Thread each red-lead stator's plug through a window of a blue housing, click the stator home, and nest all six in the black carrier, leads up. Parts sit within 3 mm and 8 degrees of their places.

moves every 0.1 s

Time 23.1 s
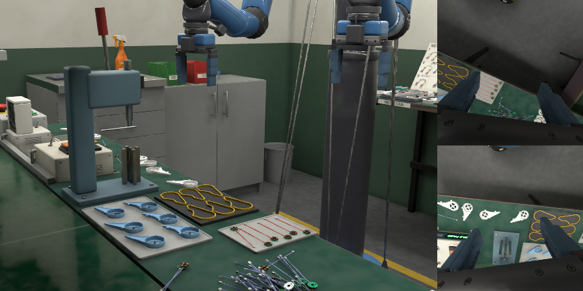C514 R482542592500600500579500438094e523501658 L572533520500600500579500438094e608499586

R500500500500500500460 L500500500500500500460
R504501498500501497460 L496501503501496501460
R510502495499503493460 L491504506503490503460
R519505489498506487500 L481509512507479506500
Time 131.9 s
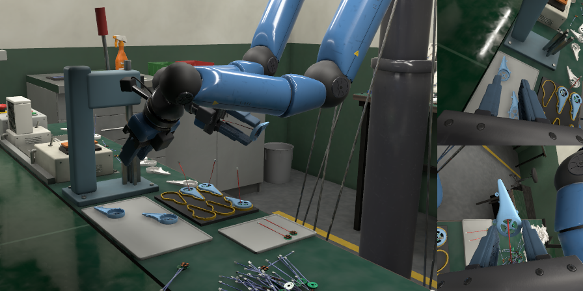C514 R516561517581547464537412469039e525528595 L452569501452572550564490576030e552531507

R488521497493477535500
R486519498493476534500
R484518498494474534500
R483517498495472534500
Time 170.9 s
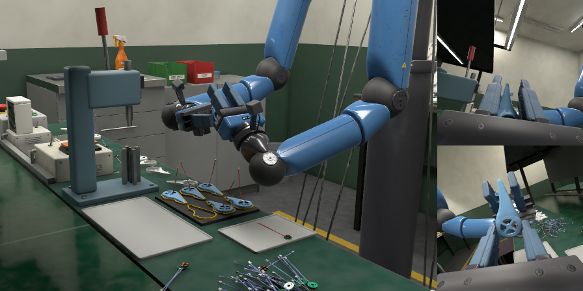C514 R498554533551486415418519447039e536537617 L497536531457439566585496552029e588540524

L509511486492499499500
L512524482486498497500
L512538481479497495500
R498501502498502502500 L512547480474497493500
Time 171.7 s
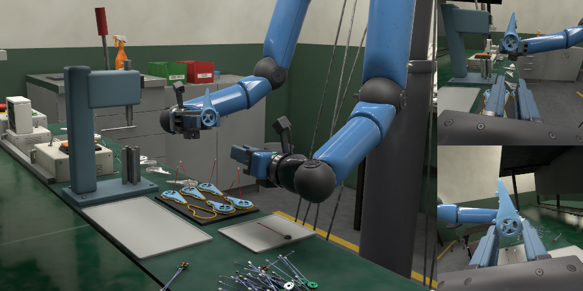C514 R489557538540483410408492461039e535537618 L509571511445504583583513555019e586540522

R467513515484517525500 L522543467475497484500
R472510513487515522500 L525540465476497482500
R481507509491511515500 L528536463477497481500
R489504505495506508500 L531531462479497480500
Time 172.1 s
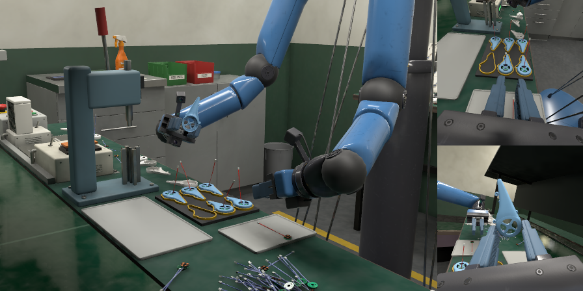C514 R479562543528476407410461483039e528535618 L521588495447546572583510555019e586540522

R496501502498502503500 L533526464482497479500
L529519470486497482500
L521511479490498487500
L512506488494499492500
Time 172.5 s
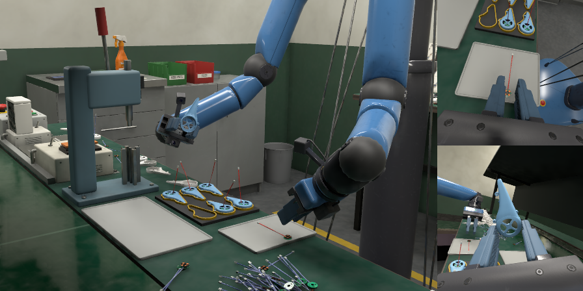C514 R478562543527476407410459484039e527534618 L532595484458569559582500557019e586540522

L504502495
hold
hold
hold
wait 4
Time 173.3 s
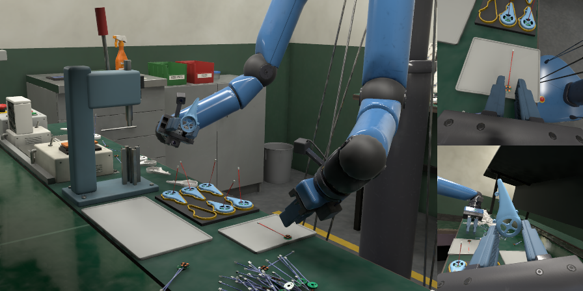C514 R478562543527476407410460484039e527534618 L532595483459570558582500557019e586540521

L498503502
L497506503
L497509504
L497511505
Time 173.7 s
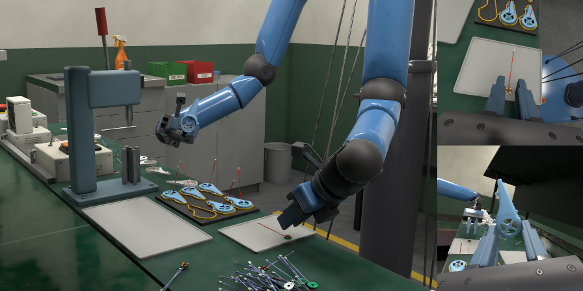C514 R478562543527476407410460484039e527534618 L531598484460570558582500557019e586540521

L498511504
L499509503
L499506501
L500503501
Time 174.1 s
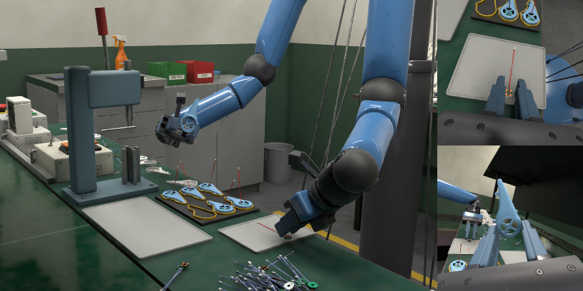C514 R478562543527476407410460484039e527534618 L530602486459570558582500557019e586540521

L500501500
hold
hold
L500500500499500500497
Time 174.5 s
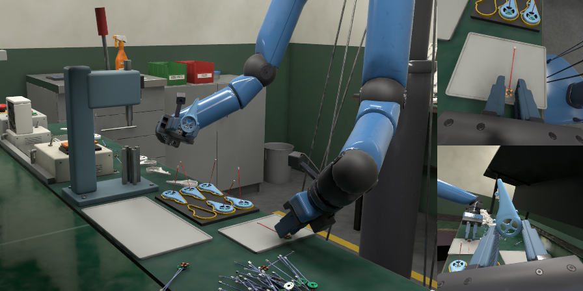C514 R478562543527476407410460484039e527534618 L530602485459571558582500557019e586540521

hold
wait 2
L500500500500500500497
hold
L500499500500500500496
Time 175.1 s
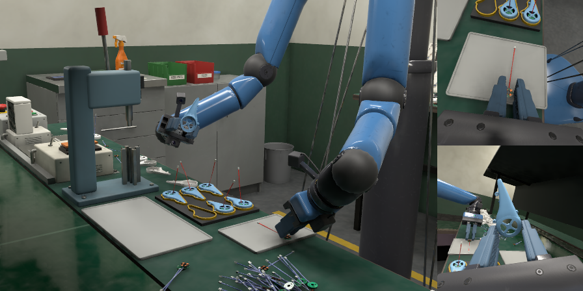C514 R478562543527476407410459484039e527534618 L530603486459571558582500557016e586540522

L500499500500500500509
hold
hold
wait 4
L500497500500500500490
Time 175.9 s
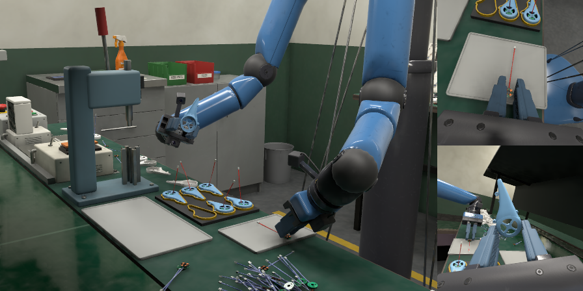C514 R478562543527476407410460484039e527534618 L530602486459571558582500557016e586540522

L499492501
L496484504499502501500
L491475508498503502500
L484468513496504503500
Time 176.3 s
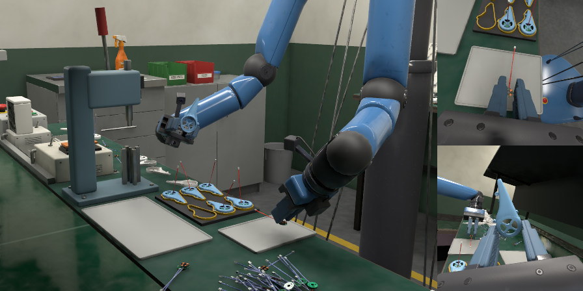C514 R478562543527476407410460484039e527534618 L527594488460572557584503555015e587540524

L479463516494505504500
L477461518494506505500
L475461519494506505500
L474461520493507506500
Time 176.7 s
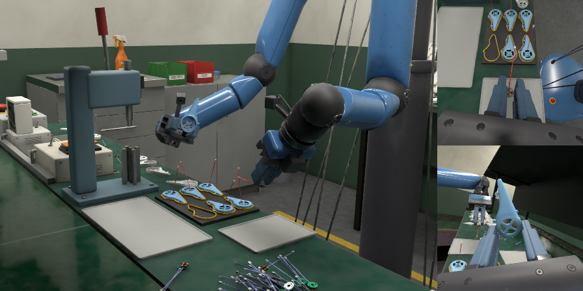C514 R478562543527476407410460484039e527534618 L517577496460575552588515546015e590540527

L474462520493507506500
L472464521493507506500
L471465522492507506500
L470466523492508506500
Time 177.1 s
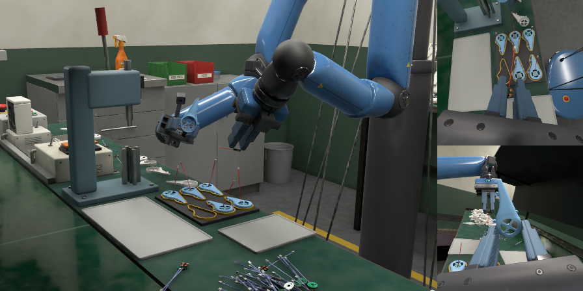C514 R478562543527476407410459484039e527534618 L504561506459578547590527533015e589540525

L469468523492508506500
L469472523492508506500
L470477524493507506500
L476484524495505505500
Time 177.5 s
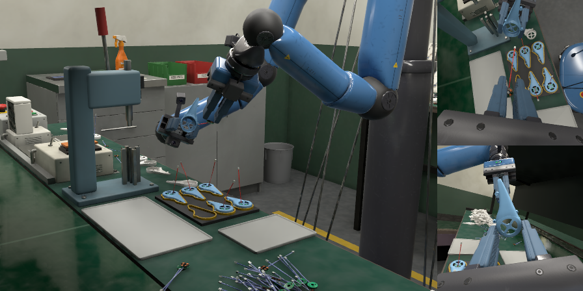C514 R478562543527476407410460484039e527534618 L491549516458580542591538519015e581540521

L483492522496504503500
L490498516498502502500
L496500510
L499501504
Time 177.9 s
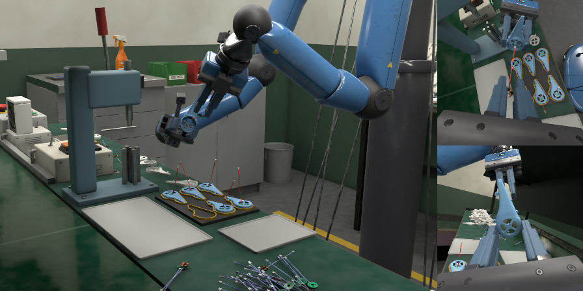C514 R478562543527476407410460484039e527534618 L487548523457580541590541515015e579540521

hold
hold
hold
L500501502
L499501505
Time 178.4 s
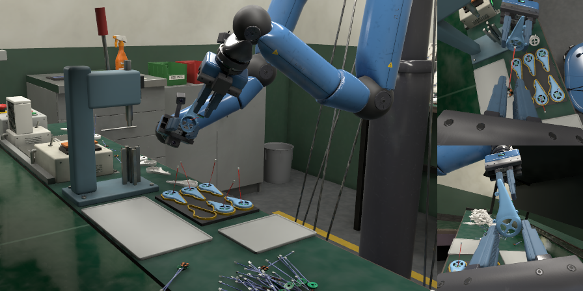C514 R478562543527476407410460484039e527534618 L487549523457580542590541515015e579540521

L498502509500499500500
L497503512
L496504516
L495505520
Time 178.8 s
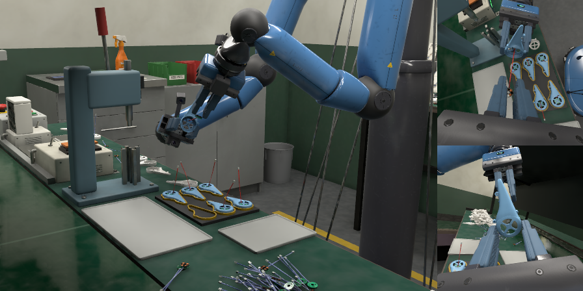C514 R478562543527476407410460484039e527534618 L486550528457580541590540516015e580540522

R500499500 L494505523501500500500
R501497501499499499500 L494502524502500499500
R503491503495498495500 L496494522506502497500
R505484504492497491500 L498485520511504495500
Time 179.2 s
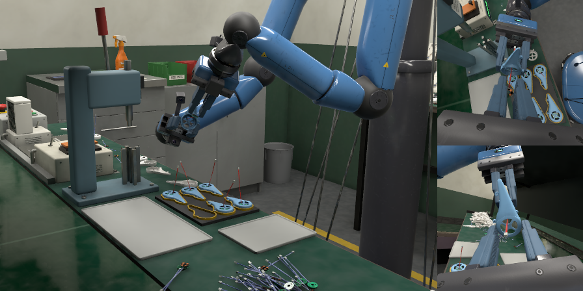C514 R479560544528472408409462484039e527534618 L483551539459579545591538517015e578539522

R507477505490494487500 L500478517515504493500
R507473507487493485500 L502473515518503491500
R508471508486492484500 L503471514520501491500
R509470508486491484500 L503470514521498492500
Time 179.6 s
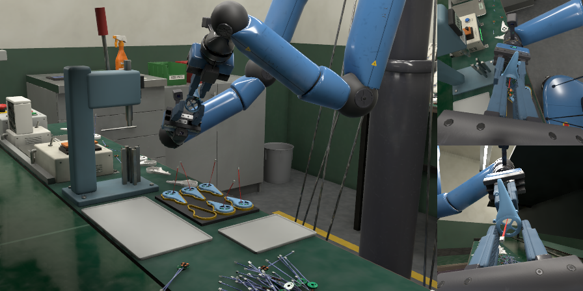C514 R482549547528450418404480480039e529535617 L484539546470569566595521521015e570538520

R509469509485490484500 L503471513521496493500
R509469509485489484500 L504473513520494494500
R508474507488490487500 L503478511518493496500
R506479506490492490500 L502484510514494498500
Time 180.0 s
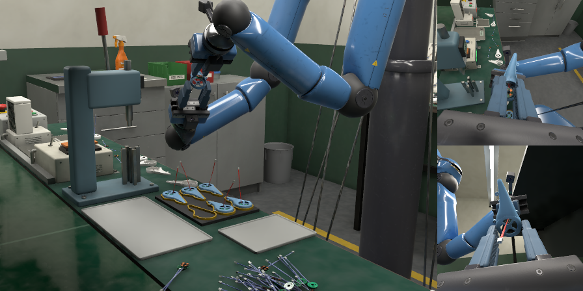C514 R485536550526429435406496467039e533536616 L485528551469550581594504533015e571538520

R503487504494495493500 L501491507509496499500
R501495502497498497500 L500497503
L499500501
R500500500
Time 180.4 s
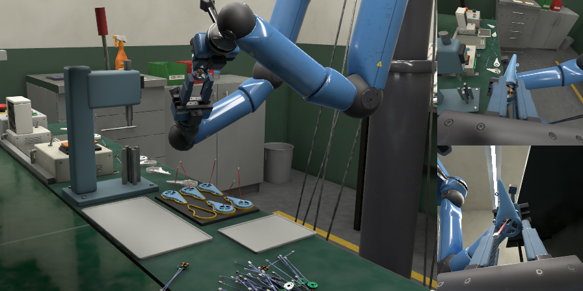C514 R486533551524423440407500463039e534536616 L485526553467543584593500537015e573539520

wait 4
L501500500
hold
hold
hold
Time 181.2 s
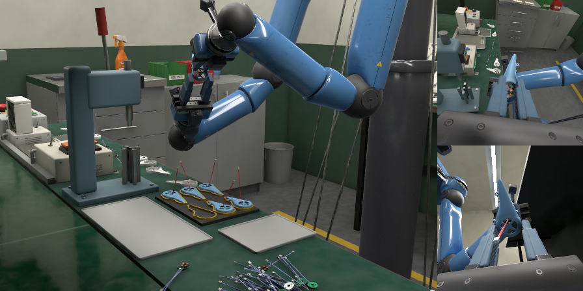C514 R486533551524423440407500463039e534536616 L485526553467543584593501537015e573539520

L500501501501500500500
L500502502
L500502502
hold
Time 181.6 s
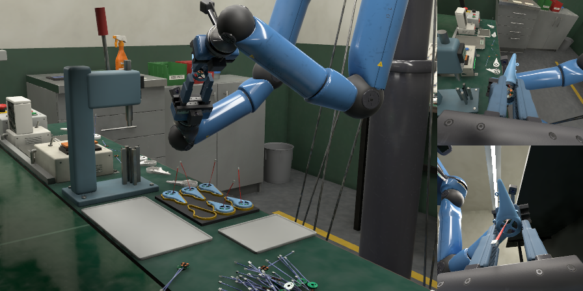C514 R486533551524423440407500463039e534536616 L485527554467543584593500537015e574539520

L500501500
hold
L500501499
hold
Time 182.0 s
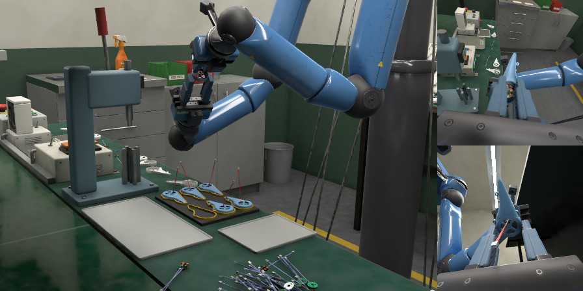C514 R486533551524424440407500463039e534536616 L485527554467542584593500537015e574539520

hold
hold
hold
L500499500500500500510
L500499500500500500505
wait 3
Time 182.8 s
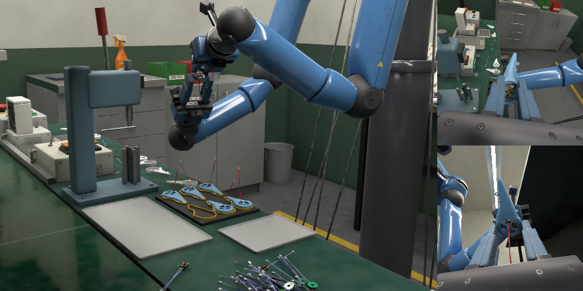C514 R486533551524423440407500463039e534536616 L485527554467542584593500537020e574539520

L501499499
L501498498
L501498498
L501498498
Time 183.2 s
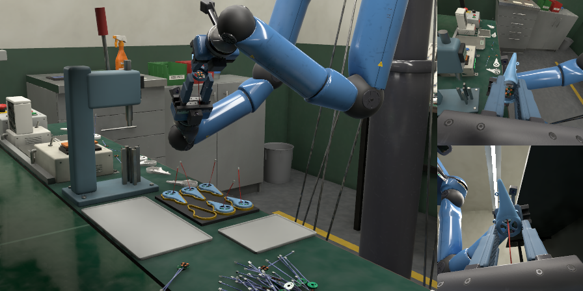C514 R486533551524423440407500463039e534536616 L486526553467542584593500537020e574539520

hold
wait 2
L500500500500500500488
hold
hold
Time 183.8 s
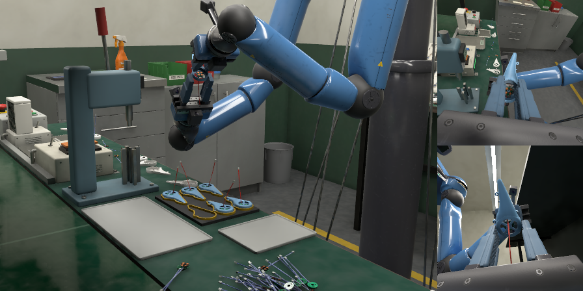C514 R486533551524423440407500463039e534536616 L486526553467542584593500537013e574539520

hold
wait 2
L500501501
L500502502
L499503503
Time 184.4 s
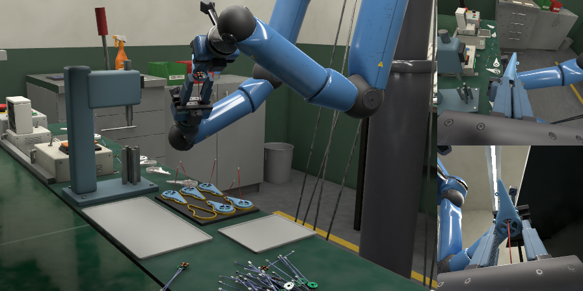C514 R486533551524423440407500463039e534536616 L486527553467542584593500537006e574539520

L499504503
L499504503
L499503503
L499504504
